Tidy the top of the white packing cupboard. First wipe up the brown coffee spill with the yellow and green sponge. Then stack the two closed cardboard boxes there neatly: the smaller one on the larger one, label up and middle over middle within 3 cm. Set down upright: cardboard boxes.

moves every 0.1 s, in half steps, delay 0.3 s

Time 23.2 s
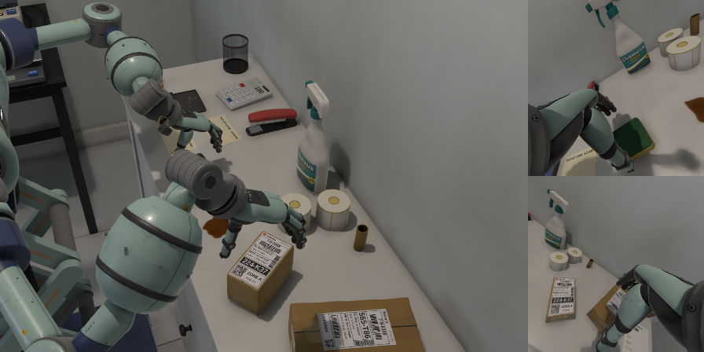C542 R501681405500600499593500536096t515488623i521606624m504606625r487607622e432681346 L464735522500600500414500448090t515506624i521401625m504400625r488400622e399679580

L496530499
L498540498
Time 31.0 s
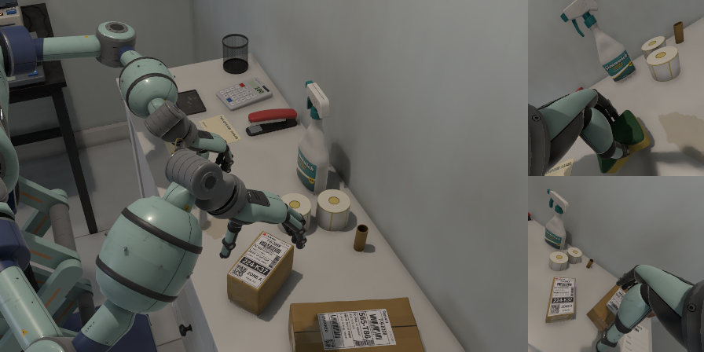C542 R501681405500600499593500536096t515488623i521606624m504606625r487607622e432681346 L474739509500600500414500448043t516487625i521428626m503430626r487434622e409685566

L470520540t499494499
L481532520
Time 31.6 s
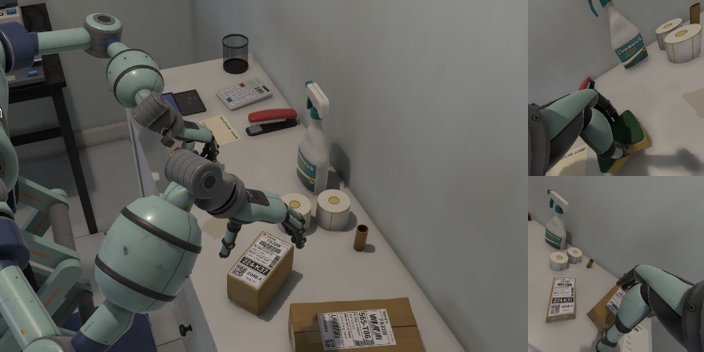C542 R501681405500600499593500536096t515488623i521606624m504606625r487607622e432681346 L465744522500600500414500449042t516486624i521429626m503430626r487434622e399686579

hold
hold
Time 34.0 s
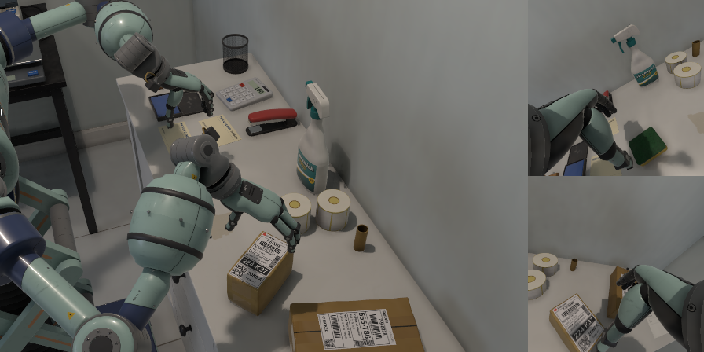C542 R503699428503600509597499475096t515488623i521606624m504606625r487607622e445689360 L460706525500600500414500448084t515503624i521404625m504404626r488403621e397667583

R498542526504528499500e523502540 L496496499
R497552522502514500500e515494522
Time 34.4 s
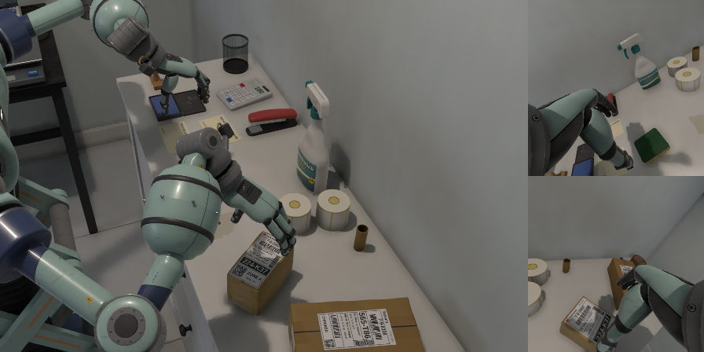C542 R503707436507599512587500450096t515488623i521606624m504606625r487607622e450690368 L459699525500600500414500448084t515503624i521404625m504404626r488403621e396663584

R496540499
R496520497
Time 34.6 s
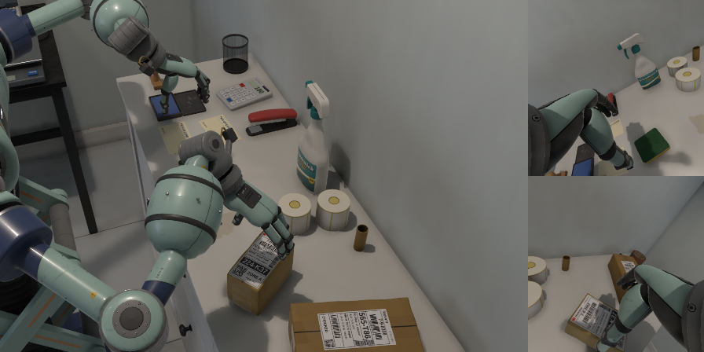C542 R503713438507599511585500447096t515488623i521606624m504606625r487607622e452689370 L458699525500600500414500448084t515503624i521404625m504404626r488403621e396662584

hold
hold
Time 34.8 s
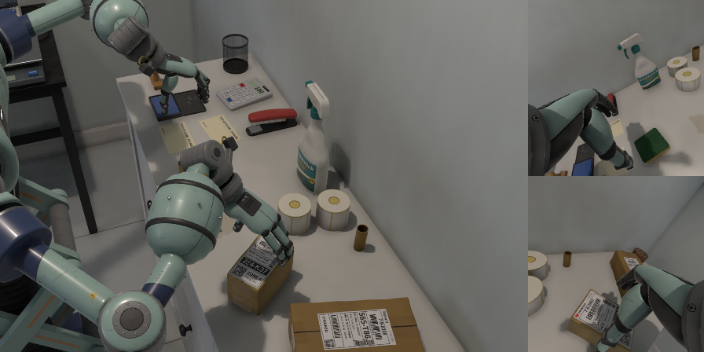C542 R503719439507599511585500447096t515488623i521606624m504606625r487607622e451689369 L458699525500600500414500448084t515503624i521404625m504404626r488403621e396662584

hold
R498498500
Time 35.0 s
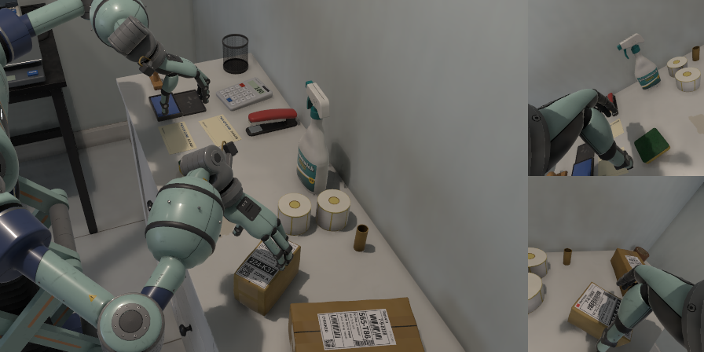C542 R503720439507599512585500447096t515488623i521606624m504606625r487607622e450690369 L458699525500600500414500448084t515503624i521404625m504404626r488403621e396662584

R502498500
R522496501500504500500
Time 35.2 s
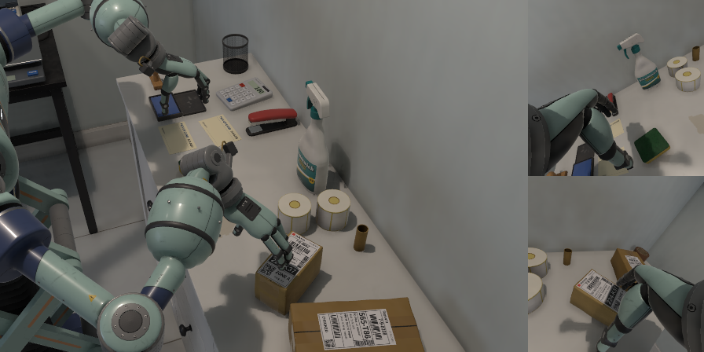C542 R503720439507599512585500448096t515488623i521606624m504606625r487607622e450690368 L458699525500600500414500448084t515503624i521404625m504404626r488403621e396662584

R546494500500506500500
R561496500500508500500
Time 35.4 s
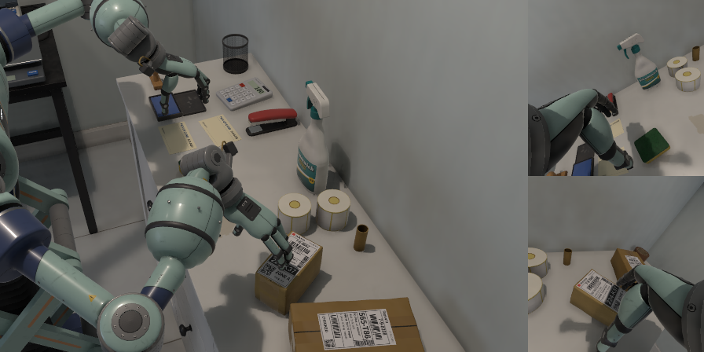C542 R503720439507599512585500448096t515488623i521606624m504606625r487607622e450690368 L458699525500600500414500448084t515503624i521404625m504404626r488403621e396662584

R560500502500508498500
R542516502
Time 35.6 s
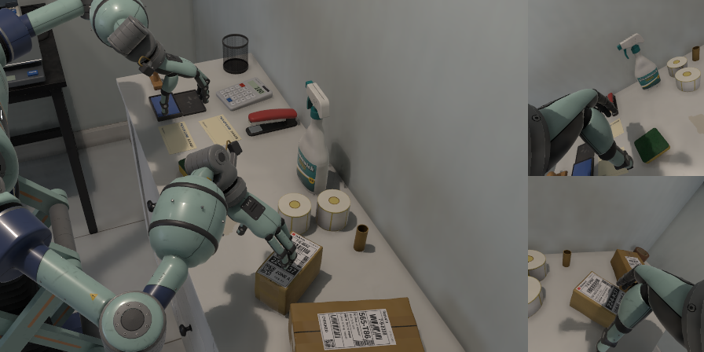C542 R506720439507599511584500446096t515488623i521606624m504606625r487607622e451690369 L458699525500600500414500448084t515503624i521404625m504404626r488403621e396662584

R520532499
R504546499
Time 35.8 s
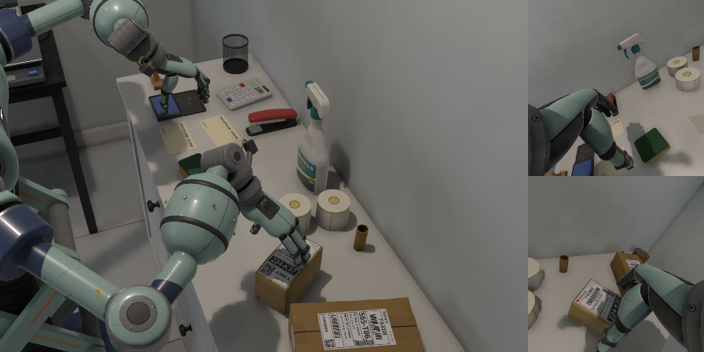C542 R513720439507599511583500444096t515488623i521606624m504606625r487607622e453690372 L458699525500600500414500448084t515503624i521404625m504404626r488403621e396662584

R498550498
R496550499e500518512
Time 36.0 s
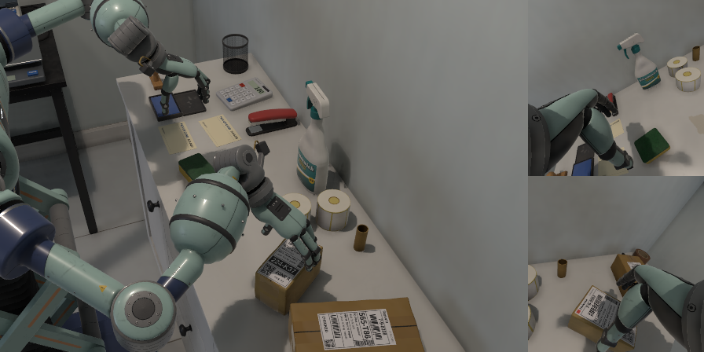C542 R518722439508599511582500443096t515488623i521606624m504606625r487607622e454691375 L459699525500600500414500448084t515503624i521404625m504404626r488403621e396662584

R496544499
R498526500
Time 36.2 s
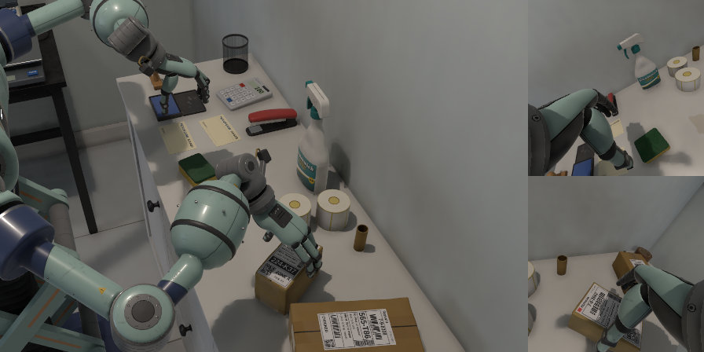C542 R518727439508599511582500443096t515488623i521606624m504606625r487607622e453693375 L458699525500600500414500448084t515503624i521404625m504404626r488403621e396662584

hold
R496498497
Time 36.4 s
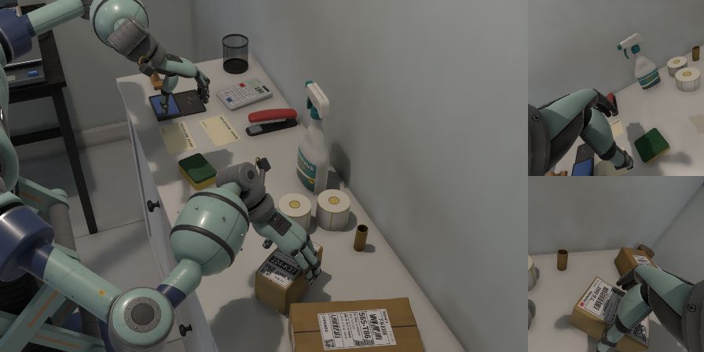C542 R518733439508599511582500443096t515488623i521606624m504606625r487607622e452694374 L458699525500600500414500448084t515503624i521404625m504404626r488403621e396662584

hold
Rt500502501i500499501m500498500r500498500
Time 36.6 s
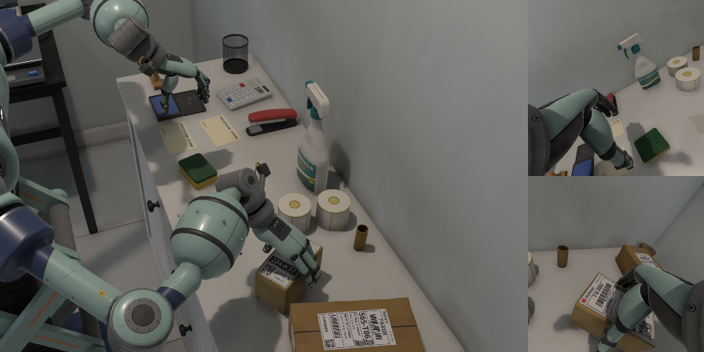C542 R518735439508599511582500443096t515488623i521606624m504606625r487607622e452695374 L459699525500600500414500448084t515503624i521404625m504404626r488403621e396663584

R498498500t500505501i500495501m500495500r500495500
Rt500508501i500492501m500492500r500492500
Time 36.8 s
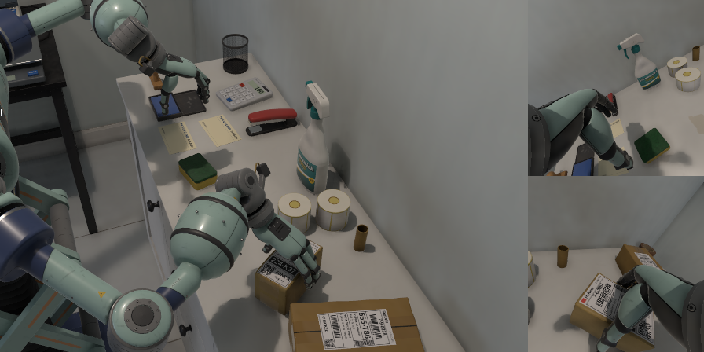C542 R518735439508599511582500443096t515488623i521606624m504606625r487607622e452695374 L458699525500600500414500448084t515503624i521404625m504404626r488403621e396662584

Rt500510501i500490501m500490500r500490500
Rt500510500i500490500m500489500r500489500
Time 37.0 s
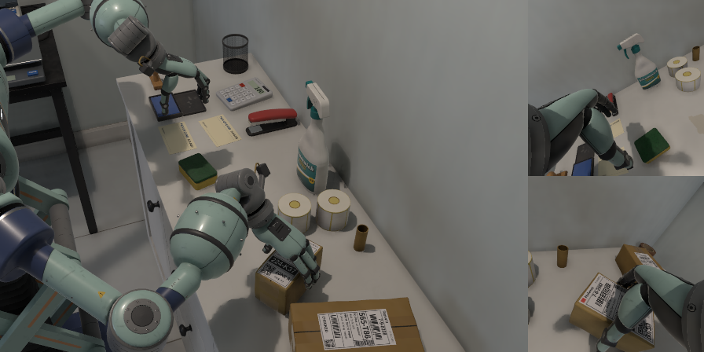C542 R518735439508599511582500443096t515489623i521604625m504605625r488605622e452695374 L458699525500600500414500448084t515503624i521404625m504404626r488403621e396662584

Rt500511500i500490500m500489500r500489500
Rt500511500i500501500m500489500r500489500
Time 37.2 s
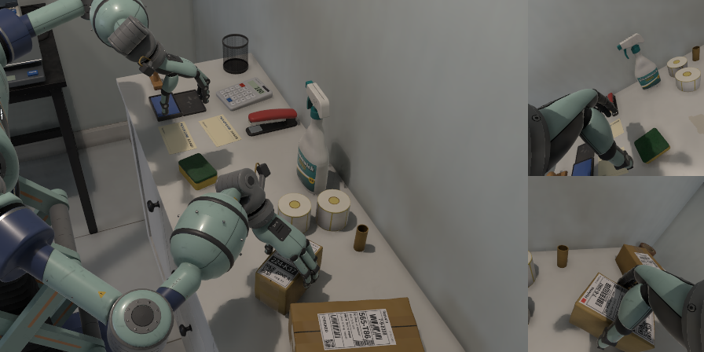C542 R518735439508599511582500443090t515495624i521599625m504600625r488600622e452695374 L458699525500600500414500448084t515503624i521404625m504404626r488403621e396663584

Rt500506501i500498500m500499500r500499500
Rt500519501i500492501m500498500r500499500
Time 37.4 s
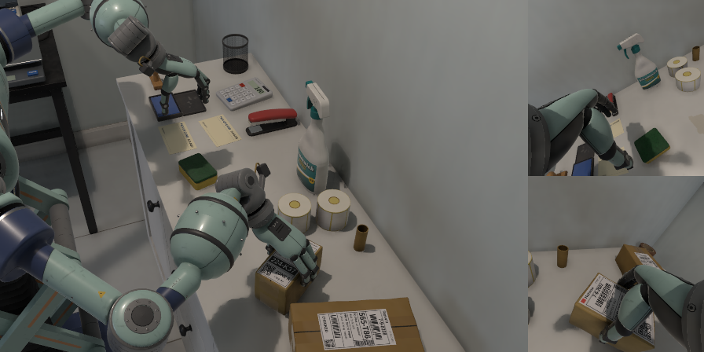C542 R518735439508599511582500443078t515500624i521593625m504593625r488593622e452695374 L458699525500600500414500448084t515503624i521404625m504404626r488403621e396663584

Rt500530499i500484501m500495500r500497500
R496494499t500532497i500484500m500492499
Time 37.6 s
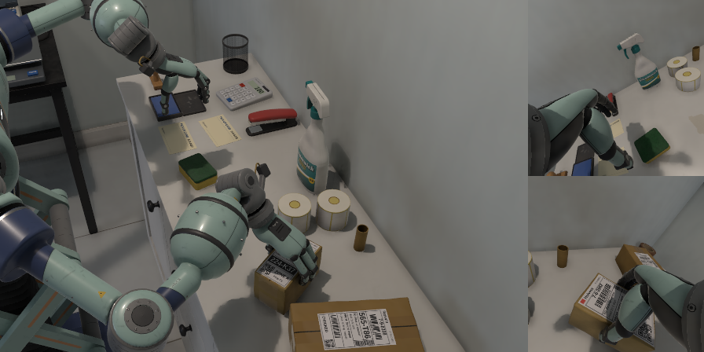C542 R518735439508599511582500443077t516500624i521593626m504591625r487590622e452695374 L458699525500600500414500448084t515503624i521404625m504404626r488403621e396663584

R498474500i499483500m500491499
R498446500t500530498r501495500
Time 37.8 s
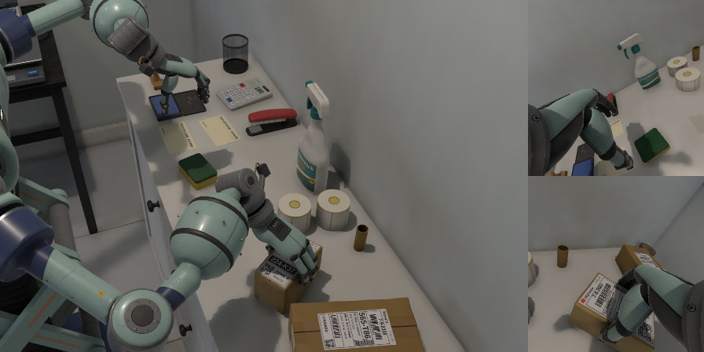C542 R518735439508599511582500443076t516502625i521592626m504592625r487592622e452695374 L458699525500600500414500448084t515503624i521404625m504404626r488403621e396663584

R498416500
R496396497i500483500
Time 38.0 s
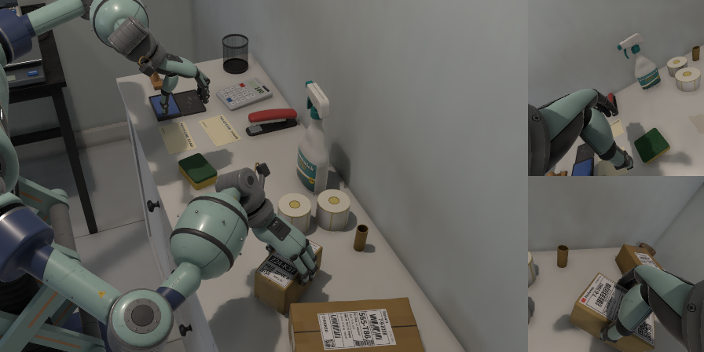C542 R518734439508599511582500443075t516503625i521592626m504592625r487592622e452695374 L458699525500600500414500448084t515503624i521404625m504404626r488403621e396663584

R499392496
R501404494500502502500e523460525
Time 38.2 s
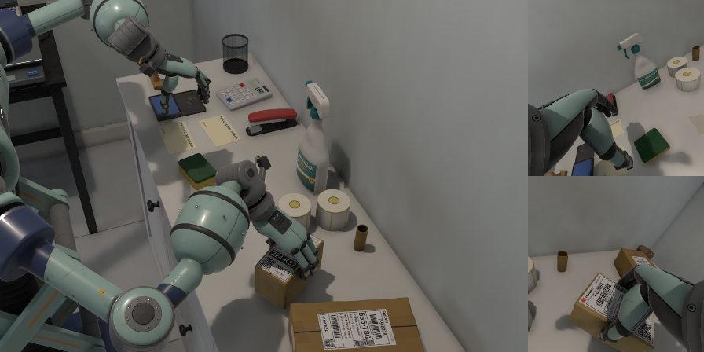C542 R518728439508599511582500443075t516503625i521592626m503592625r487592621e453694374 L459699525500600500414500448084t515503624i521404625m504404626r488403621e396663584

R511428481500512502500
R521452469500522500500
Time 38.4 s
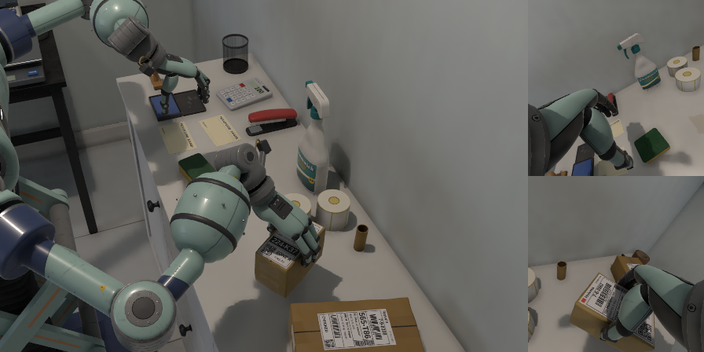C542 R518717439509599511582499443075t516502625i521592626m503592625r487592621e454690375 L458699525500600500414500448084t515503624i521404625m504404626r488403621e396663584

R529478454500530500500
R536490442500534500500
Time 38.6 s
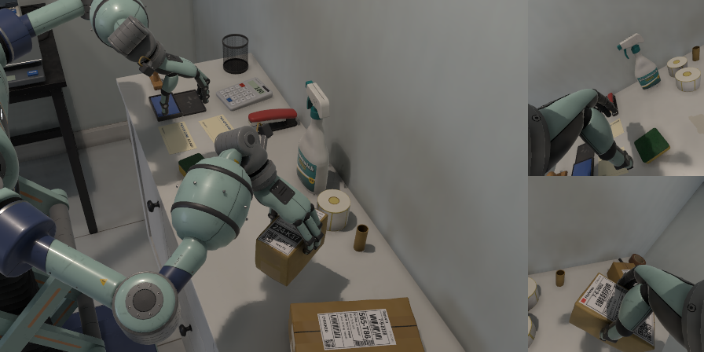C542 R519708438508599511581500442075t515502625i521592626m504592625r488592621e456686376 L458699525500600500414500448084t515503624i521404625m504404626r488403621e396663584

R539496437500538500500
R539498437500538498500
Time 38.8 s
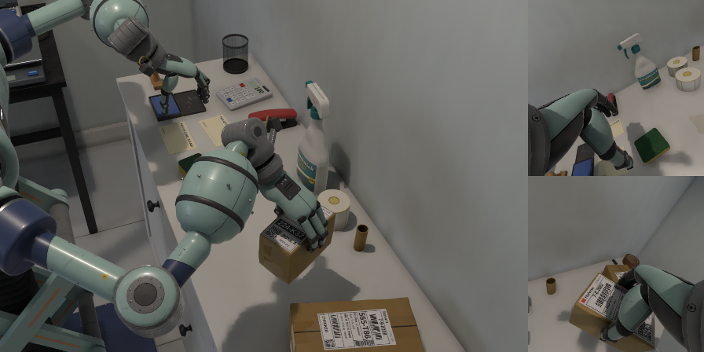C542 R521704434509599510575500434075t515502625i521592626m504592625r488592621e457683377 L458699525500600500414500448084t515503624i521404625m504404626r488403621e396663584

R539498439498538498500
R539498439498538500500
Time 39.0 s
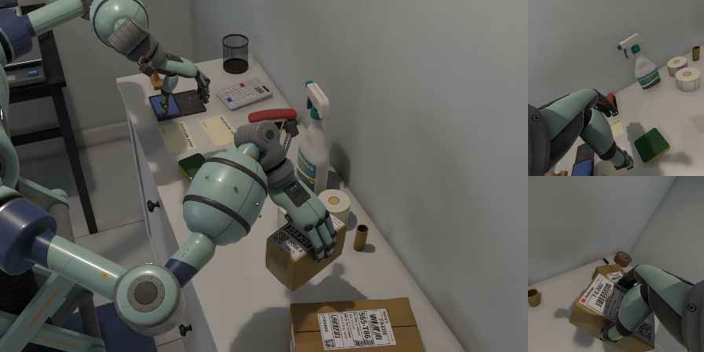C542 R526704428510599509566501425075t515502625i521592626m504592625r488592621e457683377 L458699525500600500414500448084t515503624i521404625m504404626r488403621e396663584

R539498439500538500500e519484539
R539498439500538498500e519484541
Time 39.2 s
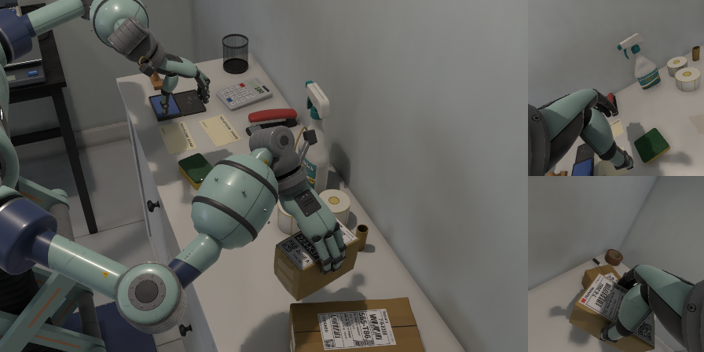C542 R530704421511599508555500417075t515502625i521592626m504592625r488592621e457682378 L458699525500600500414500448084t515503624i521404625m504404626r488403621e396663584

R539496439498538498500e521480549
R536498442498538500500
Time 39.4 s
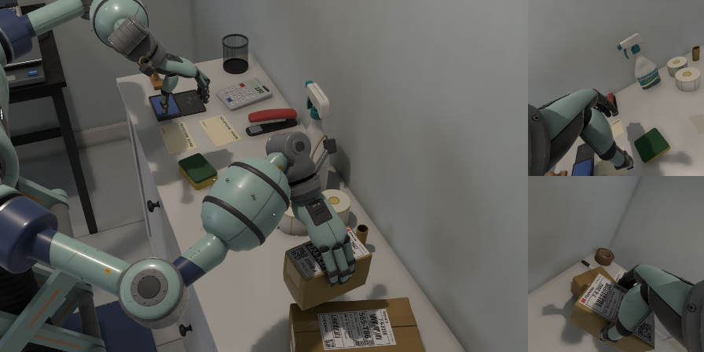C542 R535704415512599506543500410075t515502625i521592626m504592625r488592621e458682379 L458699525500600500414500448084t515503624i521404625m504404626r488403621e396663584

R531500450500534498500
R524504461500528498500t499530497m501491499
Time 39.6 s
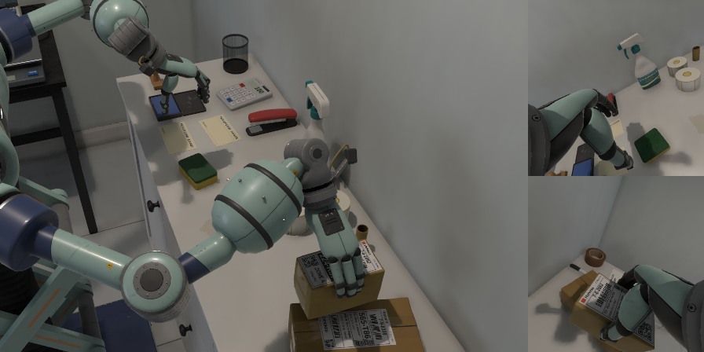C542 R539704409513599504530500405075t515502625i521592626m504592625r488592621e459680381 L459699525500600500414500448084t515503624i521404625m504404626r488403621e396662584

R512512473500516498500
R502518486
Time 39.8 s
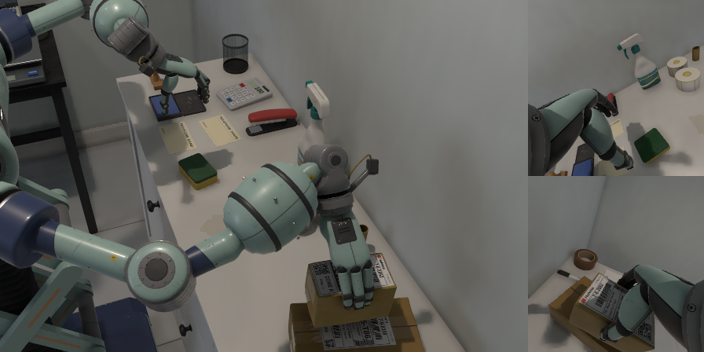C542 R543704403513599502517500401075t515502625i521592626m504592625r488592621e461678384 L458699525500600500414500448084t515503624i521404625m504404626r488403621e396662584

R497514492
hold
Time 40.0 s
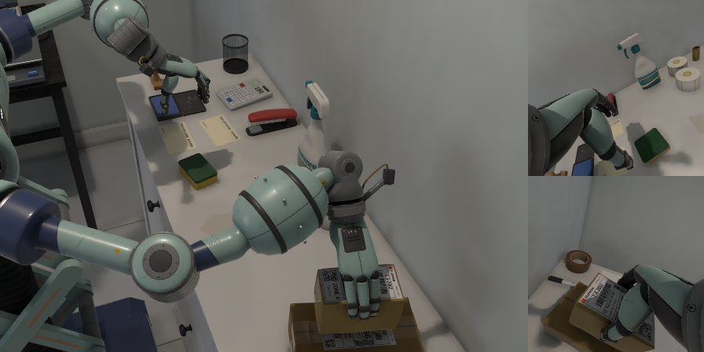C542 R546705399513599501508500400074t515503625i521592626m504592625r488592621e462676387 L459699525500600500414500448084t515503624i521404625m504404626r488403621e396662584

hold
hold
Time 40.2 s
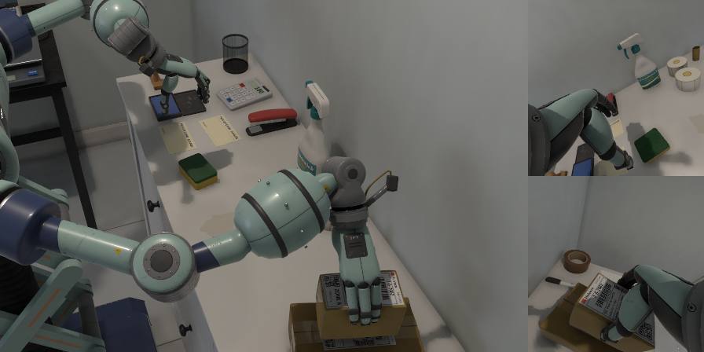C542 R547707398514599501507500400074t515502624i521592626m504592625r488592621e462677388 L458699525500600500414500448084t515503624i521404625m504404626r488403621e396662584

R494498499
hold
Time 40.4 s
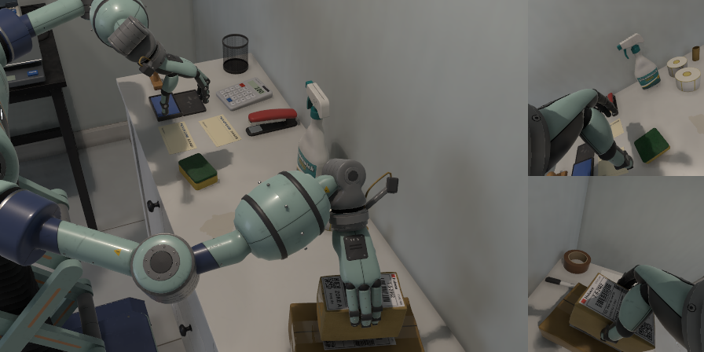C542 R547707397514599501507500400074t515502624i521592626m504592625r488592621e462677388 L458699525500600500414500448084t515503624i521404625m504404626r488403621e396662584

R492498499
R492496499
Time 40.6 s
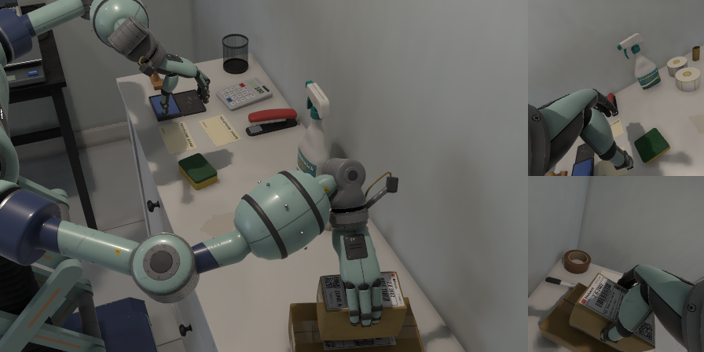C542 R547707398514599501507500400074t515502624i521592626m504592625r488592621e462677388 L458699525500600500414500448084t515503624i521404625m504404626r488403621e396662584

Rt501530498
hold
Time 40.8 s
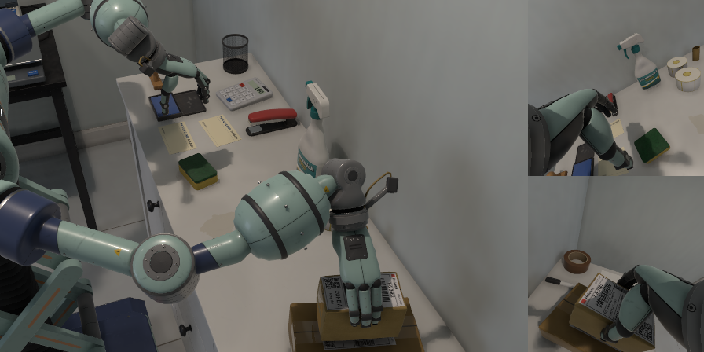C542 R547707397514599501507500400074t515502624i521592626m504592625r488592621e462677388 L459699525500600500414500448084t515503624i521404625m504404626r488403621e396662584

R494498499
R494500499
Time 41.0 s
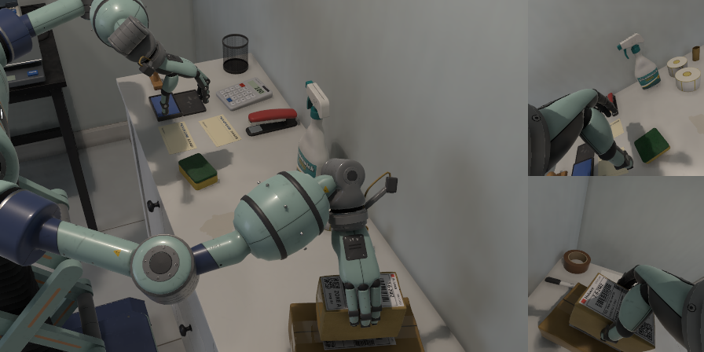C542 R547707397514599501508500400074t515502624i521592626m504592625r488592621e462677387 L458699525500600500414500448084t515503624i521404625m504404626r488403621e396662584

R494508499500502500500
R494518497
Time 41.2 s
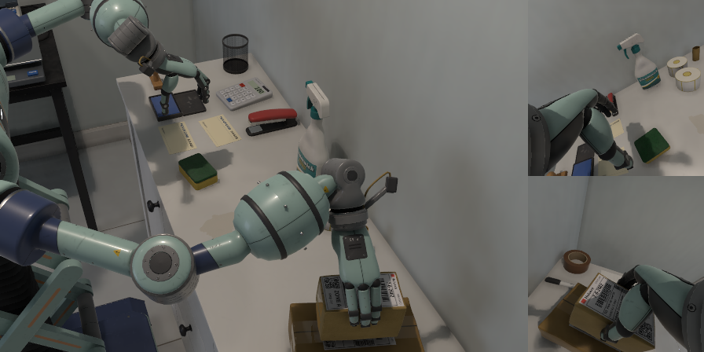C542 R547707397514599501507500400075t515502624i521592626m504592625r488592621e462677387 L458699525500600500414500448084t515503624i521404625m504404626r488403621e396662584

R494524497500502500500
R496524497500502500500
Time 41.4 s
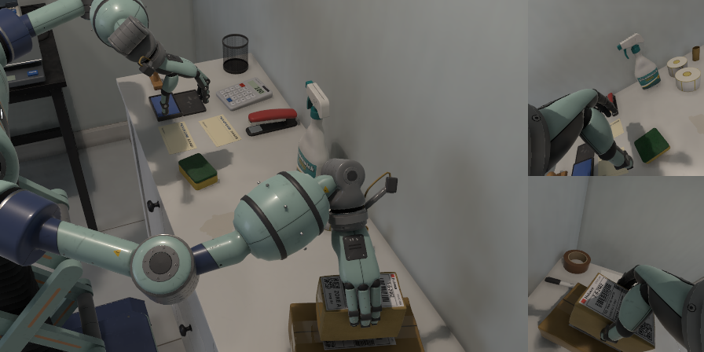C542 R547707397514599501507500400075t515502624i521592626m504592625r488592621e462677387 L458699525500600500414500448084t515503624i521404625m504404626r488403621e396662584

R496514499
hold
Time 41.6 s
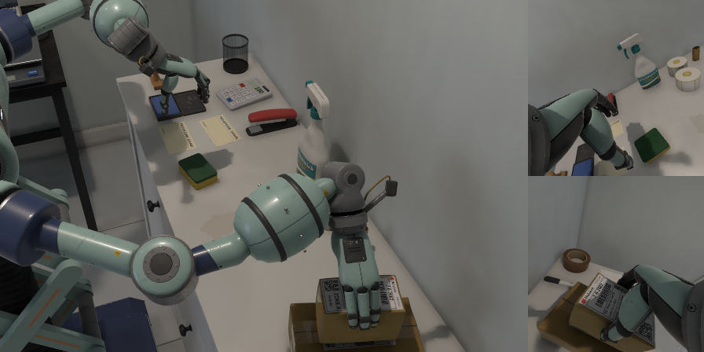C542 R547710397514599501507500400075t515502624i521592626m504592625r488592621e462678387 L458699525500600500414500448084t515503624i521404625m504404626r488403621e396662584

hold
Rt501523500i499488501m500494500r500496500
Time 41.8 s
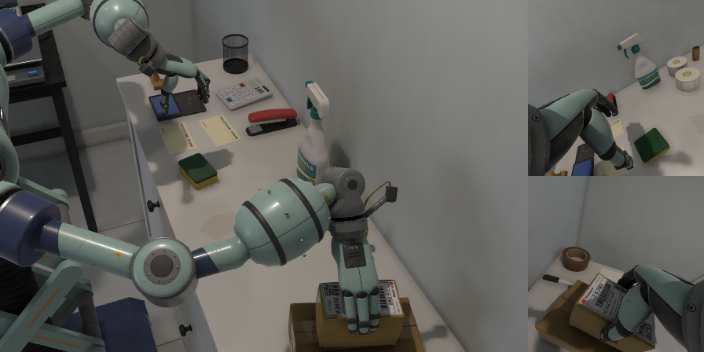C542 R547712397514599501506500400075t515502624i521592626m504592625r488592621e462680388 L459699525500600500414500448084t515503624i521404625m504404626r488403621e396662584

Rt500508500i500496500m500498500r500499500
Rt500499500i500501500m500501500r500501500
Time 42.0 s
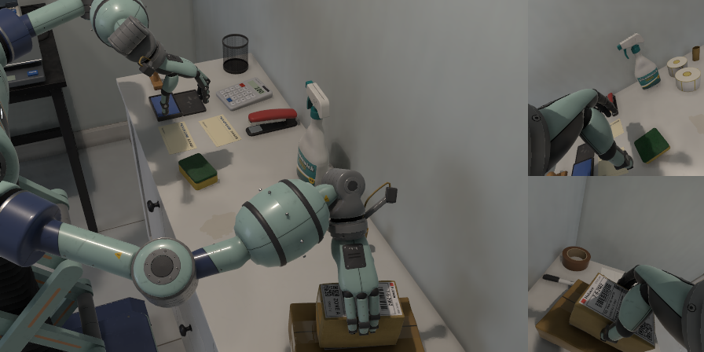C542 R547712397514599501506500400075t515502624i521592626m504592625r488592621e462680388 L458699525500600500414500448084t515503624i521404625m504404626r488403621e396662584

hold
Ri500501500m500501500r500501500
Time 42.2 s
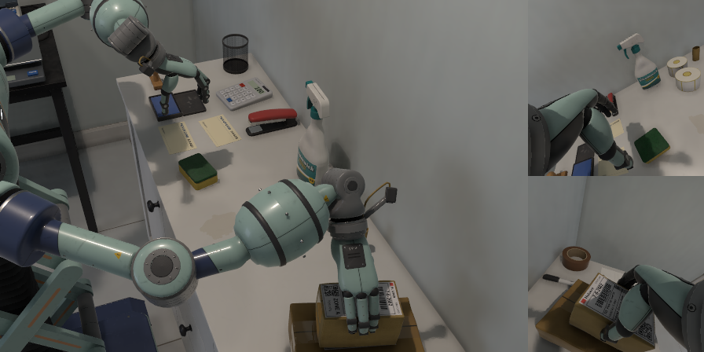C542 R547712397514599501506500400075t515502624i521592626m504592625r488592621e462680388 L458699525500600500414500448084t515503624i521404625m504404626r488403621e396662584

Rt500500501i500501500m500501500r500501500
Rt500498500i500503500m500503500r500503500
